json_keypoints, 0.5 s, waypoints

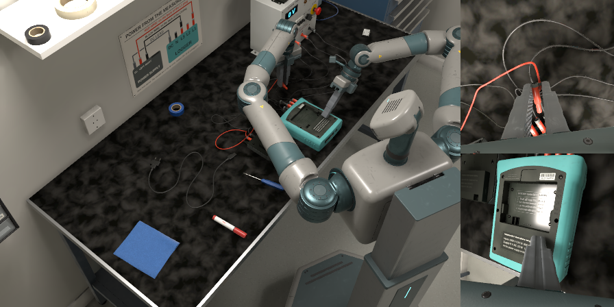R 501 -79 71, -9 52 -85, 38 -77 -51, 0. L 724 -10 80, -1 0 -100, 8 -100 0, 15. Base. Camera -600 791 1501, 59 -25 -77, -42 -91 -3
{"right": {"points": [512.5, -141.0, 173.3, 497.5, -71.2, 76.3, 505.0, -86.7, 66.1]}, "left": {"points": [724.6, -10.1, 200.3, 725.3, -27.5, 80.2, 722.5, 7.8, 80.3]}, "base": [0.0, 0.0, 0.000]}

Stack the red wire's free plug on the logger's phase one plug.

{"right": {"points": [512.4, -140.5, 164.4, 497.6, -72.2, 66.3, 505.2, -87.8, 56.3]}, "left": {"points": [712.4, -21.3, 166.2, 712.1, -31.5, 46.2, 710.2, -11.5, 46.2]}, "base": [0.1, 0.0, 0.000]}
